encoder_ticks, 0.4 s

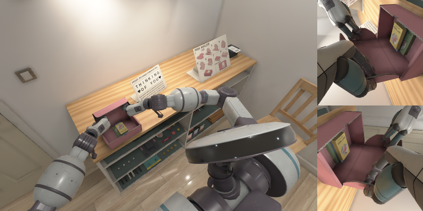R joints 96 41 -70 118 34 -50 -23, 783 2 1021, 85 -6 -52, 7 100 -1, 0, tips 23 42 152, 31 59 152, 6 63 153. L joints 112 67 -89 119 51 -25 -33, 784 220 1027, 86 8 -51, -9 100 0, 0, tips 23 -45 152, 33 -61 153, 6 -66 152. Torso joints 414. Base. Camera 97 266 1839, 53 -39 -75, -60 -80 -1
3135,2519,1255,3391,2431,1482,1783,0,23,42,152,31,59,152,6,63,153,3321,2815,1039,3397,2628,1758,1678,0,23,-45,152,33,-61,153,6,-66,152,414,0,0,2048

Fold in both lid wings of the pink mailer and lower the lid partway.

3069,2497,1267,3431,2230,1427,1867,0,23,66,144,29,45,146,7,57,151,3159,2811,1169,3453,2319,1695,1889,0,24,-66,144,29,-48,146,6,-62,150,415,0,0,2048
